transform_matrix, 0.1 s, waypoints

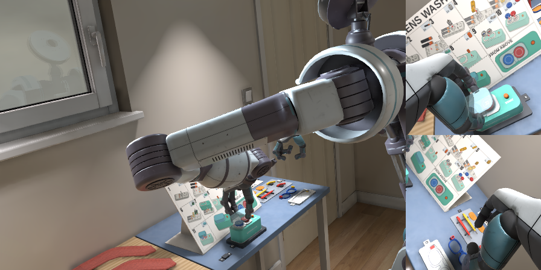R 504 -281 180, 0 0 -100, 86 50 0, 21, tips 24 29 133, 25 86 135, 9 54 92. L 484 116 108, -1 -1 -100, -100 -1 1, 42, tips 21 -25 153, 34 -87 154, 9 -88 154. Base. Camera -361 1078 740, 69 -68 -24, -72 -68 -14
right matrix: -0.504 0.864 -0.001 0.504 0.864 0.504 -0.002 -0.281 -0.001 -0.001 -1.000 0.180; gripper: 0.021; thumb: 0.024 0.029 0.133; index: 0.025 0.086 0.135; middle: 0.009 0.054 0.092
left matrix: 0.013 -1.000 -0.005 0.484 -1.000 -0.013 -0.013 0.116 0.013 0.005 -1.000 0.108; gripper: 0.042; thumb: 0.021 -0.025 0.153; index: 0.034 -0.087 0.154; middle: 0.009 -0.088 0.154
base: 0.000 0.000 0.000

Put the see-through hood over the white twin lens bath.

right matrix: -0.506 0.863 0.002 0.505 0.863 0.506 0.001 -0.280 0.000 0.002 -1.000 0.181; gripper: 0.020; middle: 0.009 0.054 0.093
left matrix: 0.022 -0.998 -0.065 0.489 -0.999 -0.019 -0.044 0.115 0.043 0.066 -0.997 0.095; gripper: 0.028; thumb: 0.024 -0.050 0.148; index: 0.033 -0.075 0.152; middle: 0.008 -0.076 0.151
